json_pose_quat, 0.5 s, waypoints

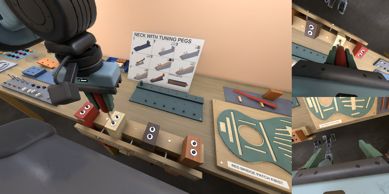R 291 -365 303, 0 0 -100, 0 -100 0, 110. L 314 194 219, 0 1 -100, -23 97 1, 26. Base. Head 20 48. Camera 188 27 448, 63 23 -74, 34 -94 0
{"right": {"position": [0.291, -0.365, 0.303], "rotation": [0.000, 1.000, 0.000, 0.002], "gripper": 0.110}, "left": {"position": [0.314, 0.194, 0.219], "rotation": [0.002, 0.113, -0.994, -0.006], "gripper": 0.026}, "base": [0.000, 0.000, 0.000], "head": [0.350, 0.839]}

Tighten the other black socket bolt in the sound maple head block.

{"right": {"position": [0.291, -0.365, 0.302]}, "left": {"position": [0.316, 0.192, 0.218], "rotation": [-0.001, 0.538, -0.843, -0.006], "gripper": 0.000}, "head": [0.349, 0.839]}
